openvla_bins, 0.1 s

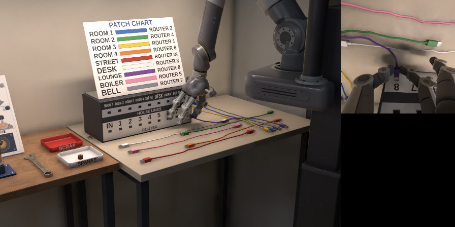R 88 5 1855, -16 89 42, -77 15 -62, 8, tips 0 -21 175, 30 90 178, 0 11 178, -30 90 178. Base. Camera 604, 0 -96 -29

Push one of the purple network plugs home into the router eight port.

126 127 130 128 128 128 0 128 128 128 128 130 127 128 128 128 128 130 127 128 128 128
